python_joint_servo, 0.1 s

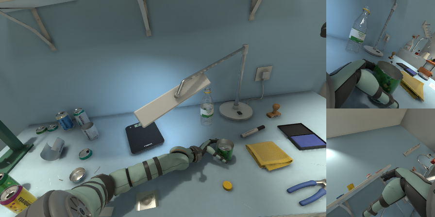R joints 82 21 -23 140 41 -101 156, 389 46 550, 26 96 13, 90 -29 33, 81, tips 13 -10 103, 18 89 104, 3 90 105. L joints 21 43 -22 93 41 -12 87, 595 224 33, 45 -84 -30, -88 -47 0, 81, tips 13 10 103, 18 -89 104, 3 -90 105. Torso joints 188. Camera 164 65 565, 54 63 -56, 69 -71 -14
right.servo_j([1.431, 0.365, -0.403, 2.438, 0.711, -1.767, 2.728])
right.gripper.move(0.081)
right.move_thumb(0.013, -0.010, 0.103)
right.move_index(0.018, 0.089, 0.104)
right.move_middle(0.003, 0.090, 0.105)
left.servo_j([0.373, 0.747, -0.383, 1.626, 0.722, -0.213, 1.521])
left.gripper.move(0.081)
left.move_thumb(0.013, 0.010, 0.103)
left.move_index(0.018, -0.089, 0.104)
left.move_middle(0.003, -0.090, 0.105)
torso.move(0.188)

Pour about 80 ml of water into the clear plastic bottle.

left.servo_j([0.387, 0.705, -0.379, 1.607, 0.703, -0.231, 1.514])
left.move_middle(0.003, -0.089, 0.105)
